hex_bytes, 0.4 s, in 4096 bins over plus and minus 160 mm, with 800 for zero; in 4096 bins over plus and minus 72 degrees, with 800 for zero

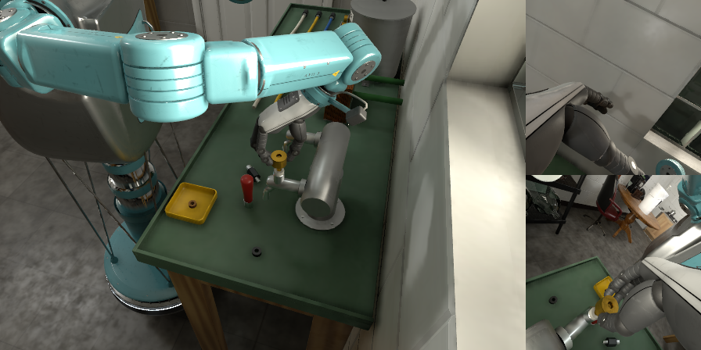R 23 473 482, 0 100 0, -100 0 -2, 22, tips 14 29 124, 24 66 125, 7 66 125. L 61 153 740, 33 35 -88, -94 1 -35, 96, tips 15 12 123, 21 -106 124, 4 -106 125. Base. Camera 704, -1 74 68, 100 2 0

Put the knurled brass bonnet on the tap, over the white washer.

8017FF874800800800ED2800800800800800800800800800800800800800800800000800800800800800800800800800800800800
